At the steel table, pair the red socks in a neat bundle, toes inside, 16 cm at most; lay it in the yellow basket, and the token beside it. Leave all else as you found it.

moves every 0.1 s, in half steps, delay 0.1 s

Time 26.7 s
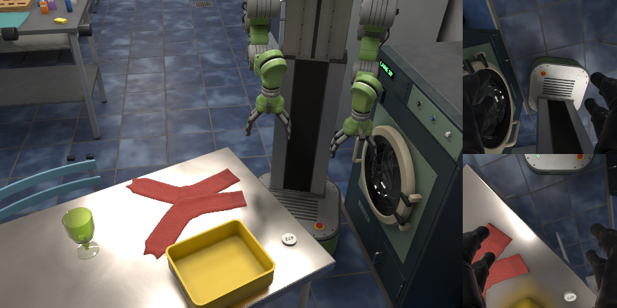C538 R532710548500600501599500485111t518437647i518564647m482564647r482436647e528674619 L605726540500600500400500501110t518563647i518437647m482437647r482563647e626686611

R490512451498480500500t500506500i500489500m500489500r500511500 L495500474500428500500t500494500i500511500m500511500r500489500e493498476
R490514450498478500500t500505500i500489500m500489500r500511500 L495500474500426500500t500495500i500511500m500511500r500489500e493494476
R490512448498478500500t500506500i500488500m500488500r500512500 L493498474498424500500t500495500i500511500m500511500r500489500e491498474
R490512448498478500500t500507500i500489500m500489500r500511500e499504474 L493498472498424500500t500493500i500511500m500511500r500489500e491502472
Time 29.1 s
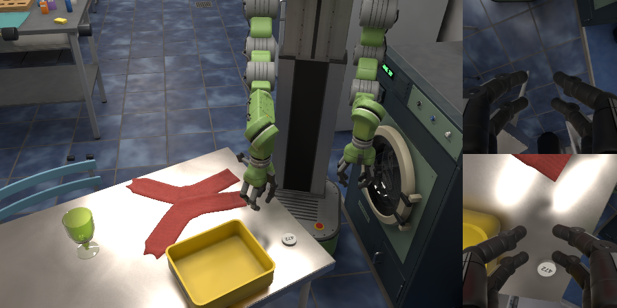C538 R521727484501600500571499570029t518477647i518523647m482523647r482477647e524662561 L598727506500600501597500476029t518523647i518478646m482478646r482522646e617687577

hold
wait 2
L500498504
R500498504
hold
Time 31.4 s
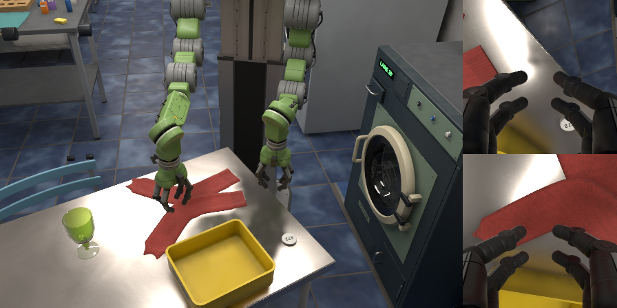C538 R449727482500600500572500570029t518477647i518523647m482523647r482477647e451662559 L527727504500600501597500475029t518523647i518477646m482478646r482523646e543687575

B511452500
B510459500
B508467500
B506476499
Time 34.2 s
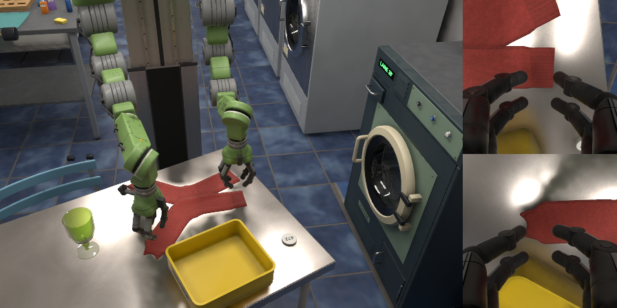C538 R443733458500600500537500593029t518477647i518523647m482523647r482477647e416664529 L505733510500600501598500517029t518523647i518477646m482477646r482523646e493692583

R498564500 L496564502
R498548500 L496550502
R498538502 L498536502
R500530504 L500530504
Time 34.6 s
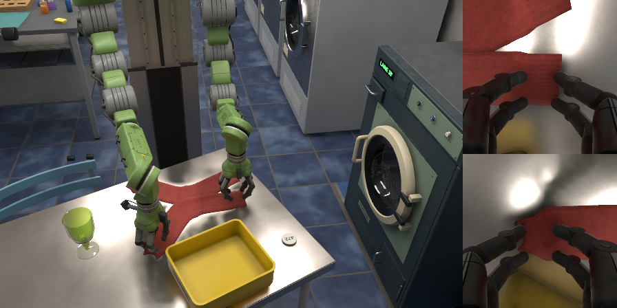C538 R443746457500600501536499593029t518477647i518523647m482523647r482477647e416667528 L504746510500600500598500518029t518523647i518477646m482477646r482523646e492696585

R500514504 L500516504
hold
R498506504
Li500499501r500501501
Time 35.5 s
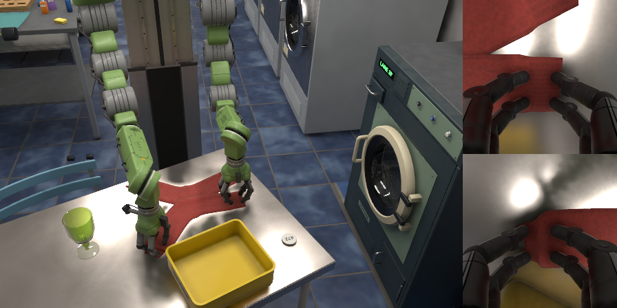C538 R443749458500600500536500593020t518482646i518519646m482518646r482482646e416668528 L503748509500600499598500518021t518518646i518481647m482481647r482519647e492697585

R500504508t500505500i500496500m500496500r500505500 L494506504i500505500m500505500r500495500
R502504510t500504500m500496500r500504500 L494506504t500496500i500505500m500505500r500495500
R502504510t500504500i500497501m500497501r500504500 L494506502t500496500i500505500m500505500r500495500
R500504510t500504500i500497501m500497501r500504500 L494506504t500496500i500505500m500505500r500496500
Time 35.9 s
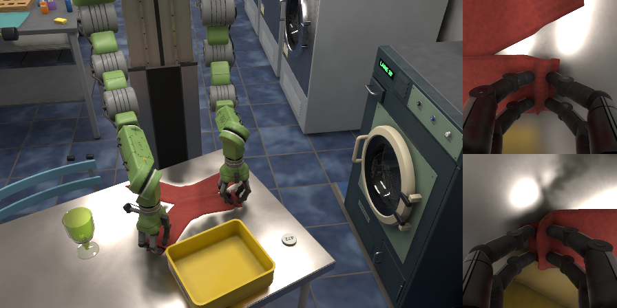C538 R444749459500600500536500593010t518488646i518514646m482513646r482487646e416669529 L502748509500600499598500518009t518513646i518487646m482487646r482513646e492697585

R500504510t500504501i500497501m500497501r500504501 L494506504t500496500i500504500m500505500r500496500
R500504510t500504500i500496500m500496500r500504500 L494504504t500496500i500504500m500505500r500496500
R500506508t500505500i500496500m500496500r500505500 L496504502t500496500i500504500m500505500r500496500
Rt500505500i500496501m500496501r500505500 Lt500496500i500504500m500505500r500495500
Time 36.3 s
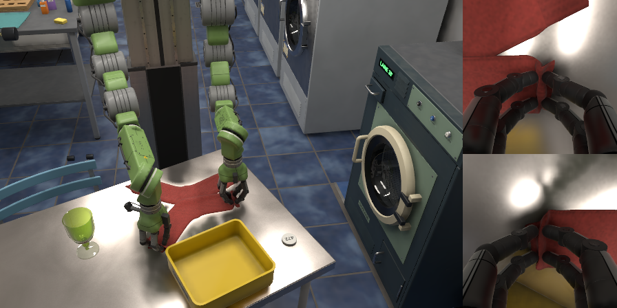C538 R444749460500600500536500593001t518492647i518510646m482509646r482491647e416670530 L501748509500600499598500518002t518509646i518491647m482492647r482510647e492697585

R498494506t500505500i500496500m500496500r500505500 L498496504t500495500i500505500m500506500
R498478506t500506500i500495500m500495500r500506500 L498480504t500495500i500506500m500507500r500499500
R500458502t500507499i500493499m500493499r500508499 L498458502t500494499i500507499m500508499r500499499
R498440502t500503499i500497499 L498442502t500497498i500504498m500505497r500496498
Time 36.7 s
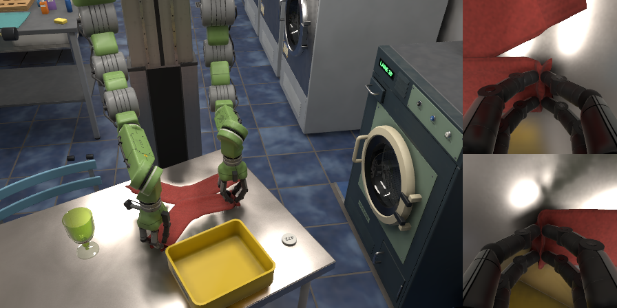C538 R444744460500600500536500593000t518494649i518511648m482509648r482492649e416670531 L501744509500600500598500518000t518508648i518491649m482494649r482511648e492696585

R494428510t500506498i500495498m500495498r500506498 L496432510t500484492i500522488m500522488r500477489
R487424519t500518491i500477489m500477488r500523487 L489424518t500474485i500536477m500535476r500462478
R481426525500500500500t500528483i500463477m500463476r500537475 L483428523t500467479i500544467m500543466r500455468
R479434529t500534476i500455467m500455466r500545464 L479436529
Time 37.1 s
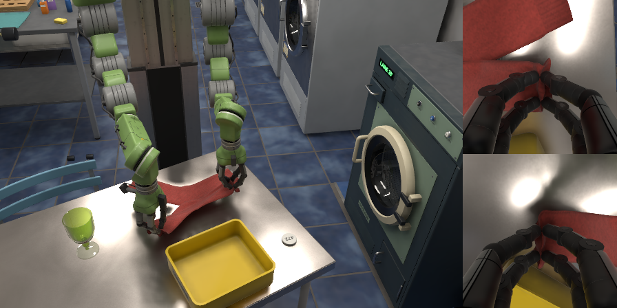C538 R442728463500600499536500593000t518495648i518511648m482509648r482493649e414667536 L499728512500600499598500518000t518507648i518492648m482494648r482510647e491690586

R481450527t500534477r500545465 L481450527
R485466521 L485466519
R491482512 L492482510
Re498488502 Le500476504
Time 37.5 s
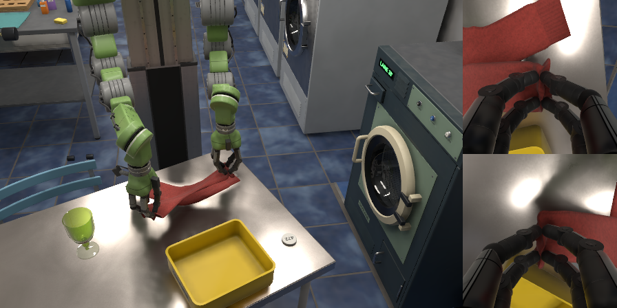C538 R439720468500600500536500593000t518496648i518511648m482509648r482493649e411666540 L496720516500600499598500518000t518507647i518492648m482494648r482510647e490685589

L500500502
hold
hold
hold
hold
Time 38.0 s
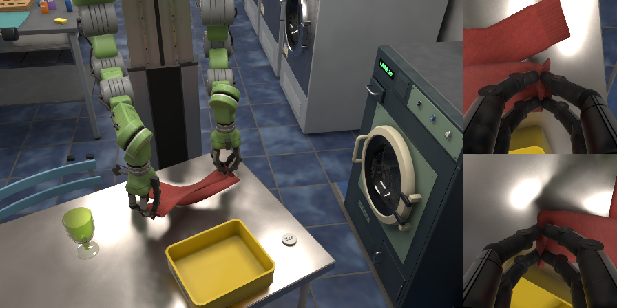C538 R439720467500600500536500593000t518496648i518511648m482509648r482493649e411665539 L496720516500600500598500518000t518507647i518492648m482494648r482510647e490683589

L500500504
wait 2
L500498502
hold
R498498504500498500500 L500498502500504500500
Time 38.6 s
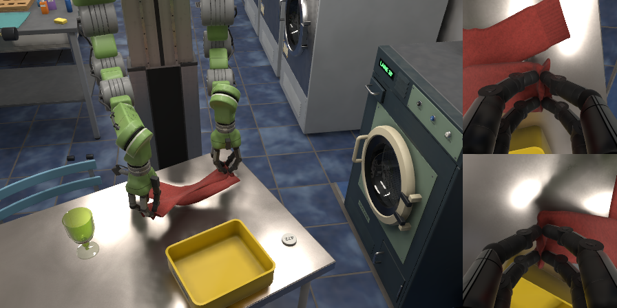C538 R439720467500600500536500593000t518496648i518511648m482509648r482493649e411665539 L496720517500600500598500518000t518507647i518492648m482494648r482510647e490683590

R496498510500488500500 L500498500500520500500
R493498516500478500500 L498498496500538498500
R493498522500472500500 L498496494500552498500
R491498526500466500500 L496496494500562500500
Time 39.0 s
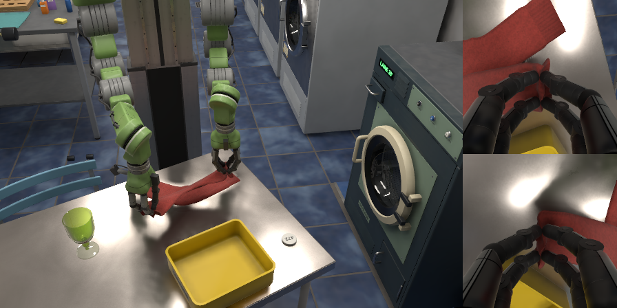C538 R438720470500600500522500597000t518496648i518511648m482508648r482493649e410666542 L496720516501600500600499492000t519507647i518492648m482494648r482510647e490681589

R491498526500464500500 L498498494500564500500
R491496526500464500500t500533477 L498498494500564500500
R491498526500464500500 L496498492500564500500
R489498528500462500500 L496498492500566500500
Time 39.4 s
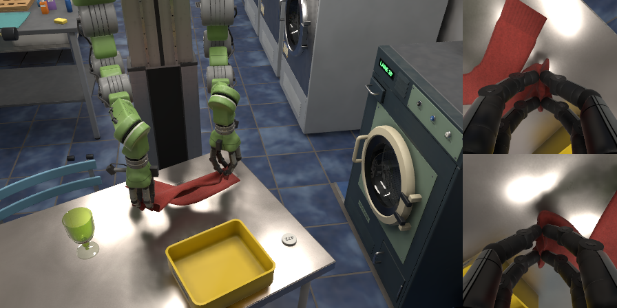C538 R436720476500600500495500600000t518496648i518511648m482508648r482493649e408666547 L495720514501600500584500446000t519507647i518492648m482494648r482509647e490678588

R489498530500462500500 L498498492498566500500
R489498530500462500500 L498498492498566500500
R489500532500460500500 L498498492500564500500
R487500531500458500500 L498498490500564500500
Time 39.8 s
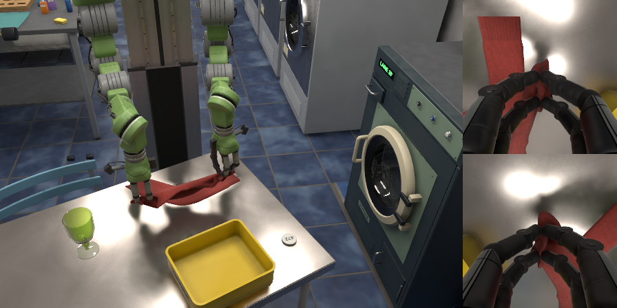C538 R433720482501600500465501594000t518496648i518511648m482508648r482493649e406667554 L495720511501600500548500412000t519507647i518492648m482494648r482509647e490676586

R487500529500458502500 L496500490500566500500
R489500526502460502500 L496500490500566500500
R489500524502462500500e493510516 L498498490500564500500
R489502522500462500500e493516516 L498500490500564500500
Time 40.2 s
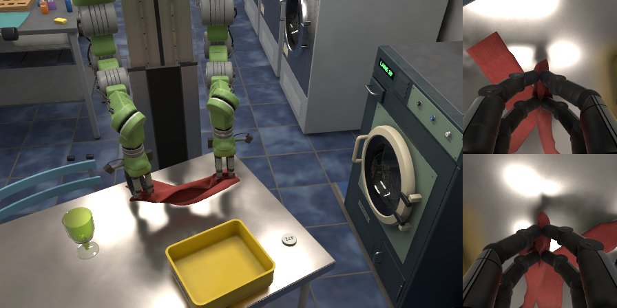C538 R431720487500600500439500579000t519496648i518511648m482508648r482493648e404668559 L495720509500600500500500400000t519506647i518492648m482494648r482509647e490673584

R489502522500462500500e493514516 L498502492498566500500
R491502524500464500500e493512516 L498502492498566500500e500496492
R489504526500464500500e493516520 L498504494500564500500e501498488
R489504532500464500500e491516524 L498504494500564500500
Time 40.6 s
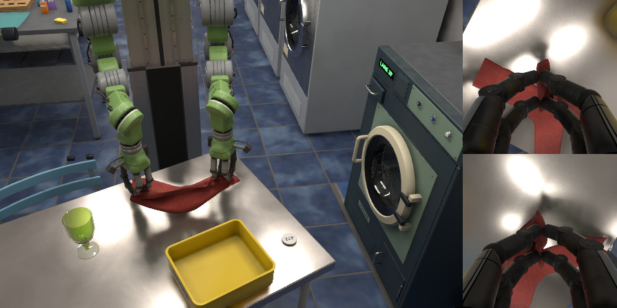C538 R429721492500600500419501558000t519496648i518510648m482508648r482493648e402671564 L494721506500600500452500412000t519506647i518492648m482494648r482509647e490671582

R486508543500468500500e495506514 L500506502500562500500e500504500
R485514559500470500500 L497512518500554500500
R489522572500478500500 L494522550500538500500r500457469
R492532578500488500500 L491530574498522500500
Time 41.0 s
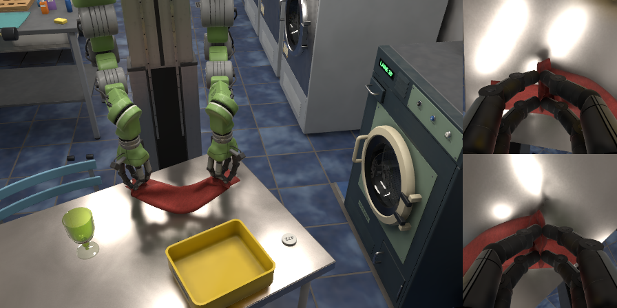C538 R426724504500600500408501539000t519496648i518510648m482508648r482493648e398674575 L493724511501600500422501437000t519506647i518492647m482494648r482509647e490673587

R493542574 L492542578
R493550566 L493550570500502500500t499469479
R493556556 L493556556
R496556544 L496556544502500500500
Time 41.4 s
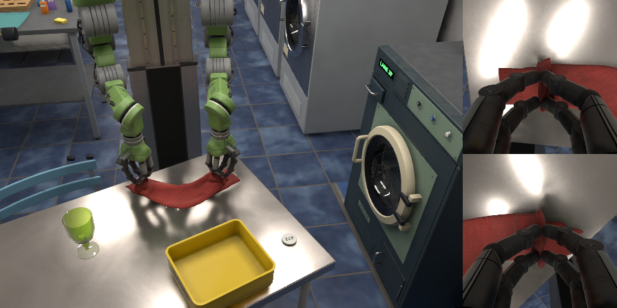C538 R424735518501600500407501538000t519496648i518510648m482508648r482493648e393679589 L492735526500600499420500441000t519506647i518492647m482494648r482509647e489679603

R496550534 L496550536i500543468
R497542530t500532478i500457469m500457468r500543467 L497542528t499470480i500542469m500542468r500458470
R497532524t500519487i500470481m500471480r500529479 L497532524t499482488i500528481m500528480r500471482
R495524520t500509494i500482492m500484492r500515491 L499522522t499491495i500514493m500513492r500485493
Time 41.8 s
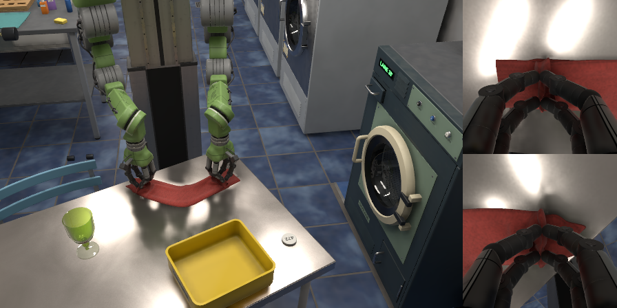C538 R423744525500600500407500538000t519495648i518510647m482508648r482493648e390683594 L491744532501600500420500441000t519507647i518492647m482494648r482509647e488682609

R489510516t500494499i500500499m500502499r500497498 L505512518t499506499i500495499m500494498r500504499
R483502511t500498499i500498499m500500499r500500499 L513502515t499503500i500498500m500497499r500502500
R480498509t500493499i500504499m500506499r500494499 L519498515t500508500i500492500m500492499r500508500
R478496509t500487499i500511500m500512499r500488499 L519496513t500512500i500488500m500487500r500513500
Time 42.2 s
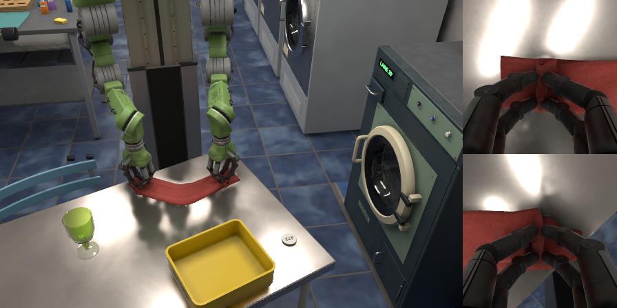C538 R420746527501600500407501538002t519491647i518509646m482509646r482491647e389683598 L494746535500600500420500441006t518511646i518489646m482489646r482511646e488683612

Rt500484500i500516501m500517500r500483500 L512496509t500515500i500484500m500484500r500516500
R496498502t500485500i500516500m500516500r500484500 Lt500513500i500486500m500487500r500513500
Rt500492500i500511500 Lt500507500
Rm500505500r500495500
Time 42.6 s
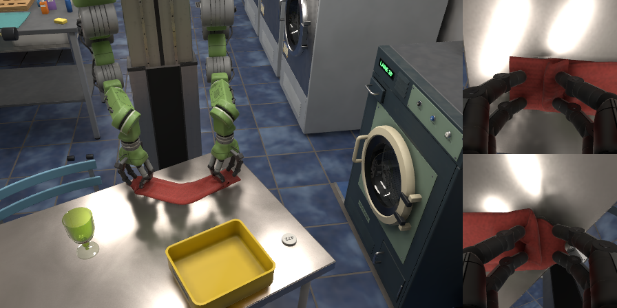C538 R419745528501600500407501538037t519473646i518526646m482527646r482473646e388682599 L495745536500600500420500441038t518527646i518473647m482474646r482526646e488682613

Rt500499500i500502500
hold
L500500500
hold
R502500500
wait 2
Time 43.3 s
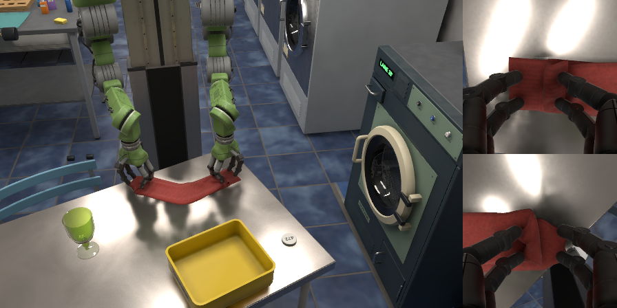C538 R419745528501600500407501538040t519472646i518528646m482528646r482472646e389683599 L495745536501600500420500441040t518528646i518472647m482472646r482528646e488682613

R500500504t500499500i500501500r500499500 L500500502500500502500t500501500m500499500r500501500
R499506512496498490500 L500506510494500510500i500499500
R501514518493498482500t500502500i500497500m500498500r500502500 L501514516487500515500t500497500i500503500m500502500r500498500
R501516514493500486500t500504500i500495500m500496500r500504500 L501516512489500512500t500495500i500505500m500504500r500496500
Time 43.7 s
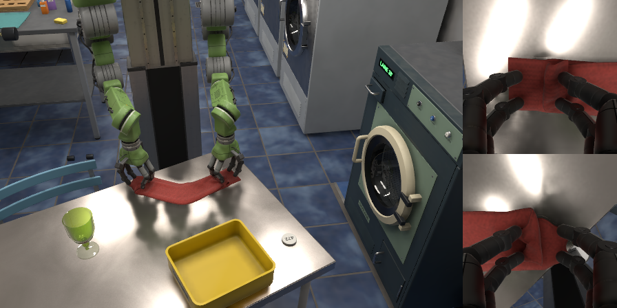C538 R419747529506600498407506537041t519471646i518528646m482528646r482471646e387683603 L495747537496600497420495441041t518528646i518472647m482472646r482528646e488683617

R502514506t500504500 L500514506
R502510500t500504500i500495500m500496500r500504500 L498512502t500495500i500505500m500504500r500496500
Rt500504500i500496500m500497501r500504500 Lt500495500i500504500m500504501r500496500
R504508498t500504500i500496500m500497501r500504500 L496510500i500504500r500496500
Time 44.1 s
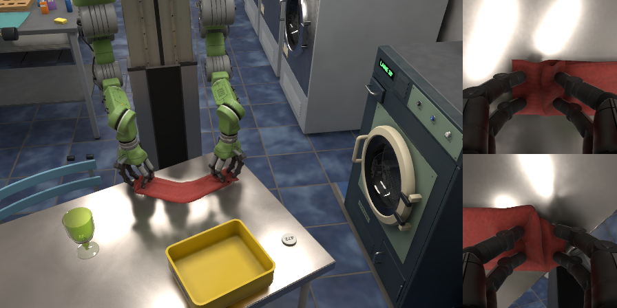C538 R420748530510599496408511537030t519476646i518522646m482523645r482475646e387684605 L495748538492599493420490441029t518523646i518478646m482477646r482524646e487684618

R504508498t500504500i500497501m500498501r500504500 L496510498t500495500i500504500m500503501r500496500
R504508498t500504500i500497501m500498501r500504500 L496510498t500495500i500503501m500503501r500496501
R506506498t500504500i500497501m500498501r500504500 L494510500t500495500i500503501m500503501r500496501
R508508498t500505500i500497500m500498501r500504500 L494510498t500495500i500504501m500504501r500496501
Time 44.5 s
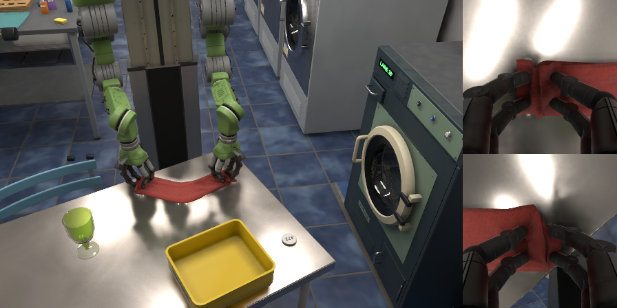C538 R420748530510599496408511537020t519481646i518517646m482518645r482479646e387684604 L494748537492599493420489441020t518518647i518482646m482482646r482520646e488684617

R508508498t500505500i500496500m500497501r500504500 L494510498t500495500i500505500m500504500r500496500
R508506498t500504500i500496501m500497501r500503501 L494510498t500495500i500505500m500504500r500496500
R508506496t500505500m500497501r500503501 L492510496t500495500i500505500m500505500r500496500
R508506496t500505500i500496500m500497501r500503501 L492510496t500496500i500505500r500496501
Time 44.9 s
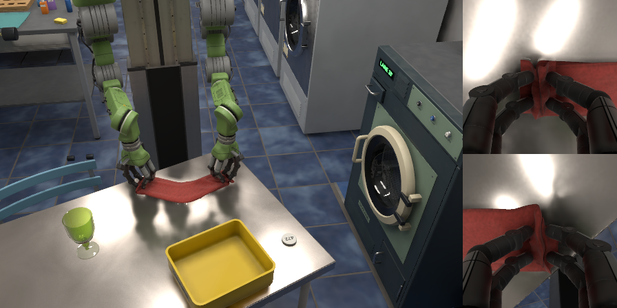C538 R422748529510599496408511537011t519486646i518513646m482514646r482485646e387685602 L493748536492599493420489441010t518512646i518486647m482486646r482514646e488684616

R508508496t500505500i500495500m500496501r500504501 L492510498t500496500i500506500m500505500r500497501
R506508498t500505500i500495500m500496501r500504501 Lt500496500i500507499m500505500r500497501
R504504498t500505500i500495500m500496500r500503501 Lt500496500i500502499m500506499r500496500
R508492492504494506500t500506500i500494500m500495500r500504501 L498508500506500498500t500501500m500507499r500496500
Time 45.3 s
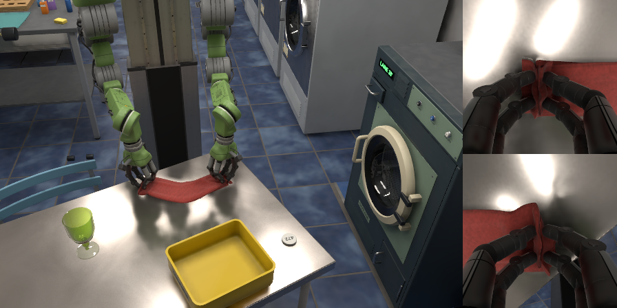C538 R424748528510599496408511537004t519490647i518510647m482511647r482490646e387685601 L492747535492599493420489441005t518509647i518488648m482488648r482510646e488684616

R515474485505488512500t500507499i500493499m500494499r500505500 L498504500508500496500t500501500m500503499r500495500
R527456479506484510500t500508499i500497499m500493500r500506500 L498502500506500494500t500493497i500513495m500512495r500491496
R537446482504482506500t500503498m500493499r500508499 L498500502504500496500t500481491i500529486m500527485r500476487
R547440484502478500500i500497498m500492499r500508499 L500500502502500500500t500472484i500540474m500540473r500464475
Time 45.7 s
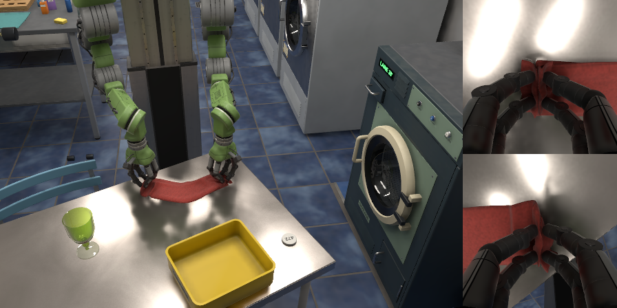C538 R428741525504600500404504528003t519493648i518512649m482509649r482491648e391682593 L491747535495600496420494441004t518508646i518488647m482488648r482509647e488684614

R557440487502474492500t500509496i500486495m500488495r500512495 L502500502498500506500t500471482i500542471m500542470r500462472
R565446487503472486500t500521490i500471485m500472484r500527484 L502500504496500510500
R571458485501470482500t500531482i500458472m500459470r500540470 L500500504496500510500
R575478487499468480500t499533478i500454466m500456465r500544465 L500500502496500508500
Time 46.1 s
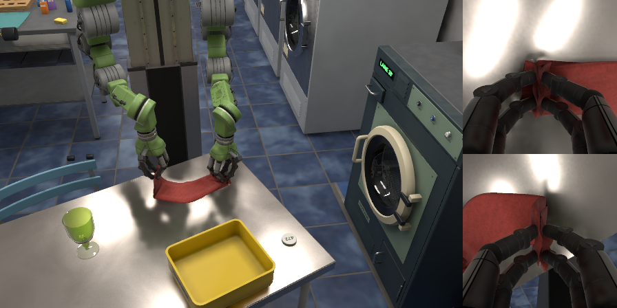C538 R441729522510599502401510509001t519494648i518511648m482508649r482492649e396678584 L492747535490599494420489441002t518507646i518489647m482490647r482508646e488684615

R576498494497466480500i500454467m500456466r500543466 L500500502498500506500
R574512499497468480500 L500500502498500506500
R570518505497472480500
R556524507499484484500
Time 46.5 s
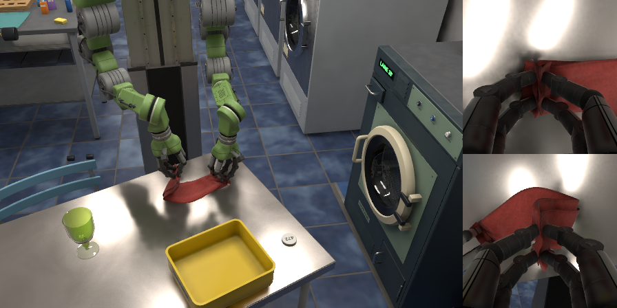C538 R458729521523597505404524484001t519494648i518511648m482508648r482492648e400681579 L492747535485599492421484441002t518507646i518489647m482490647r482508646e488684616

R544528506501494486500i500455467
R534534506501500488500
R526538505500502492500
R520536505500500494500
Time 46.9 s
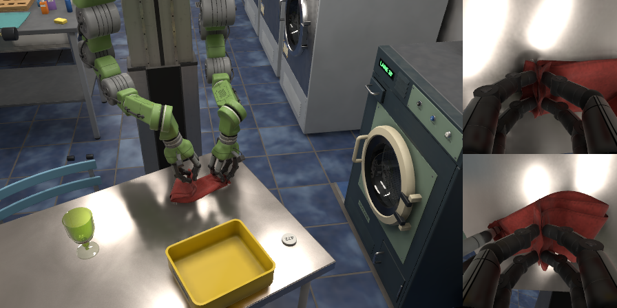C538 R468736522531595507407532480001t519494648i518511648m482508648r482492648e402685578 L492747535485599492421483441002t518507646i518489647m482490647r482508646e488684616

R514530507500500494500
R506516504
hold
hold
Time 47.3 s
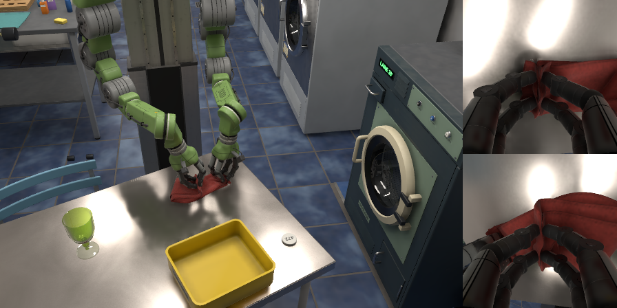C538 R471741522534594507408534480001t519494648i518511648m482508648r482492648e402686578 L492747535485599492421483441002t518507646i518489647m482490647r482508646e488684616

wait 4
R500500502
hold
hold
R500496502t499532479i500456468m500458468r500542467
R498494500t499524486i500464479m500466478r500534478
R498492500t499506495i500486493m500489493r500511492
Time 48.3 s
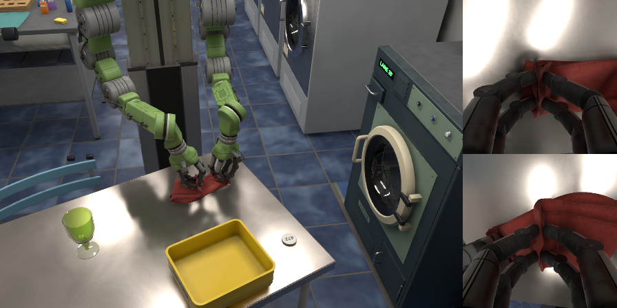C538 R471741523534594507408534480001t520494648i518511648m482508648r482492648e402686578 L492747535485599492421483441002t518507646i518489647m482490647r482508646e488684616

R500492502t499500499i500495498m500498498r500502498
R500492502t499494499i500502498m500505498r500496498
R498492502t499498499i500500499m500502499r500499499
R494482502t499493499i500505499m500507499r500493499
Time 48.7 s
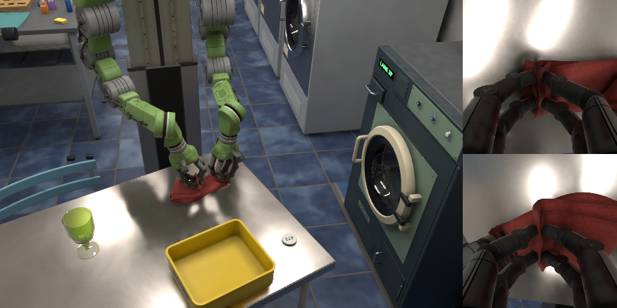C538 R471739522534594507408535480005t519489647i518511647m482510647r482490647e402686578 L492747535485599492421483441002t518507646i518489647m482490647r482508646e488684616

R484470499t500497500i500502500m500503500r500497500
R460458496500502504500t500493500i500507500m500507500r500493500 L498498500
R436454493499504512500t500490500i500511500m500510500r500490500 L494492498502502496500
R419464484497510528500t500486500i500516500m500515500r500485500 L488480493505506488500
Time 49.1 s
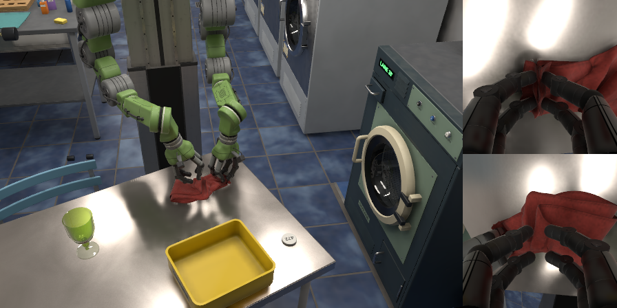C538 R464732522532595507407533481016t518483647i518515647m482516646r482484646e400683580 L492747535485599493421484441002t518507646i518489647m482490647r482508646e488684615

R407476478494518542500t500486500i500516500m500516500r500484500e500480498 L482472489507512480500
R401486475496524542500e500484496 L477466483509514478500e503490484
R401492471496524534500t500499500i500501500m500502500r500498500 L475464483509514480500
R401496467499524522500t500497500i500503500m500503500r500497500e490498498 L475464483507514484500t500472482e498494466
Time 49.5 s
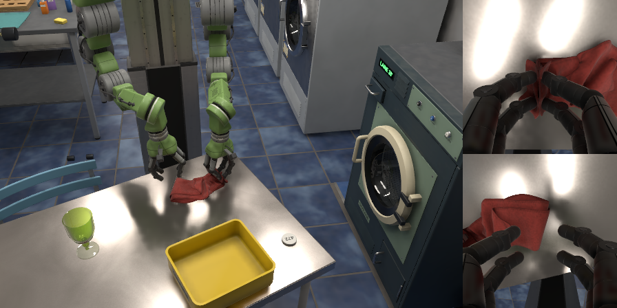C538 R444728516507600501400507494048t518468647i518532647m482532646r482468647e399679580 L488740532499600499415498448002t518507646i518489647m482490647r482508646e488681609

R399496465500524510500t500492500i500508500m500508500r500492500 L475466485503514486500e495498472
R399496465500524504500t500486500i500514500m500514500r500486500 L475466487502514490500e495496476
R402496461500524502500t500483500i500518500m500518500r500482500 L473466487502514492500e493492474
R402498459500526502500t500482500i500519500m500519500r500481500 L471472487502516490500e491494474
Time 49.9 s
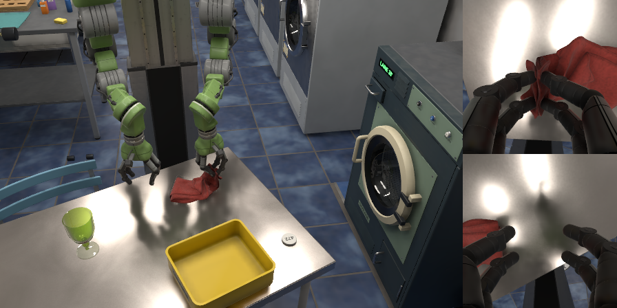C538 R422727508501600500401501512066t518459647i518540647m482541647r482460647e396679579 L483733529508600501410508457002t519507646i518489647m482489647r482508646e487680603

R402500459500528502500t500482500i500519500m500519500r500481500 L467476484503518488500
R402500459500532502500t500481500i500519500m500518500r500481500 L459484482505524486500
R404500462500536502500t500485500i500517500m500517500r500483500 L451494482507530482500
R413502466498540502500 L439506481509536476500
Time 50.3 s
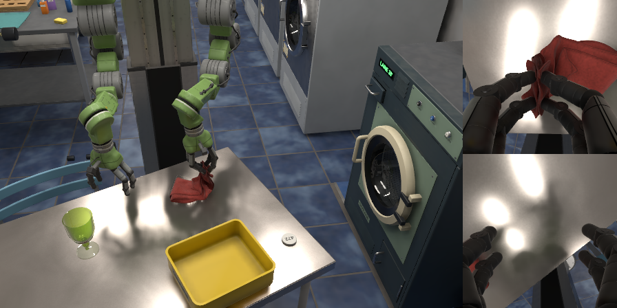C538 R401727499501600501406501535113t518435647i518564647m482564647r482436647e393678573 L475729525519598502406519473002t519507646i518489647m482489647r482508645e483677596

R429504473498538502500t500495499i500505499 L431516483511536472500
R459502484500524502500t500498500 L440524489507524476500
L456532494501508482500r500463474
L468534499501502488500
